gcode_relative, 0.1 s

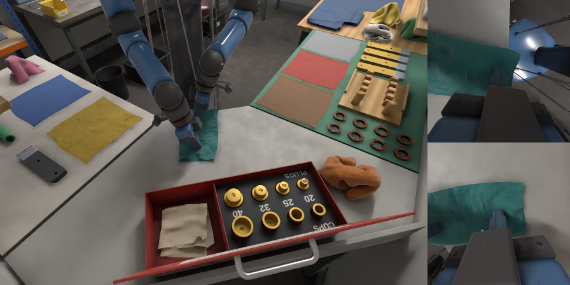R 450 28 17, 2 27 -96, 100 -6 1, 0. L 296 34 17, -1 -27 -96, -100 6 0, 0. Base. Camera 947 58 625, -64 4 -77, 8 100 -2

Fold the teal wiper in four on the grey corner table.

T1 G91 G1 X-1.9 Y2.5 Z0.0 A-0.2 B0.1 C2.4 S0.0
T2 G91 G1 X-1.6 Y-3.8 Z-0.4 A0.0 B0.2 C2.2 S0.5
